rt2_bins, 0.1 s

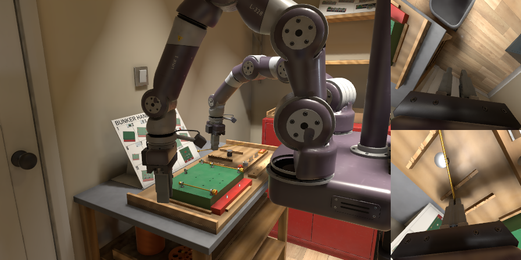R 573 -376 84, 7 -2 -100, -86 51 -7, 3. L 347 274 180, 0 0 -100, -40 92 1, 20. Base. Camera -60 756 494, 53 -81 -24, -84 -54 -3

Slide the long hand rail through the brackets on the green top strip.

0 121 127 130 130 128 97 255 128 128 128 128 128 128 199 128 128 128
